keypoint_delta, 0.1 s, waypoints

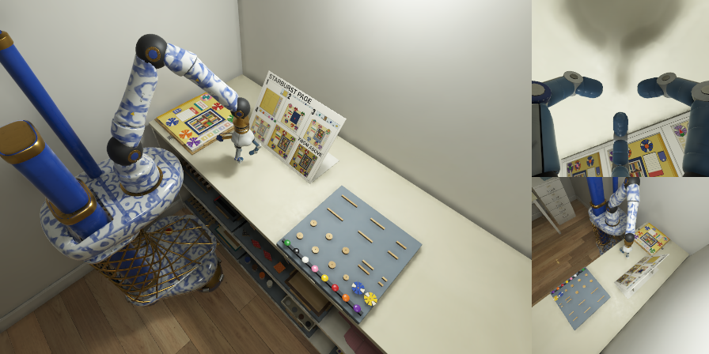R -92 928 843, 0 100 0, 34 0 94, 41, tips 0 -29 132, 25 14 133, -25 15 133. Base. Camera 983, 0 79 62, 100 0 0

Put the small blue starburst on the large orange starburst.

R539500431500500504502501493t500500500i500500500m501499500 B500500500
